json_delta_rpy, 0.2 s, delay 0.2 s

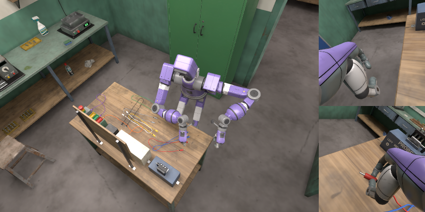R 480 123 890, -2 12 -99, 98 21 0, 0, tips 18 36 105, 19 56 107, 7 45 62, -11 43 56. L 422 349 945, 10 -22 -97, -91 -42 0, 13, tips 17 -28 106, 17 -67 108, 6 -43 74, -10 -40 66. Base. Camera 1170 331 2427, -50 -30 -81, -41 91 -8

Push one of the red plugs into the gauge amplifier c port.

{"base": {"forward": 2.5, "left": 18.3, "turn_left": -5.0}}
